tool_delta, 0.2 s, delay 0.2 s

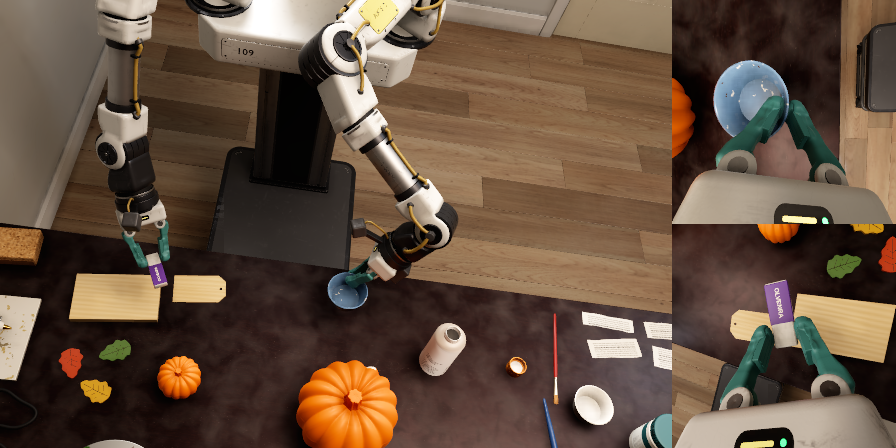R -172 1006 569, 25 80 -55, -91 0 -41, 20. L 181 1038 570, -56 82 -11, 31 33 89, 2. Camera 1126, 12 83 55, 99 -14 0

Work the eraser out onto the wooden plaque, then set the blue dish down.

R457561519483500521480 L471507510500500500498
